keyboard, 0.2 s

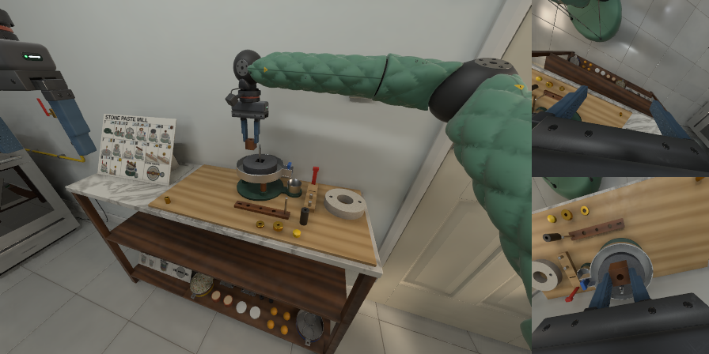R -51 200 596, -1 100 -1, -95 -1 32, 30. L -322 93 247, 0 100 0, -100 0 6, 110. Camera 446, 0 51 86, 100 0 0

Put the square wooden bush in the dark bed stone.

R> d16 r15 w30 x30
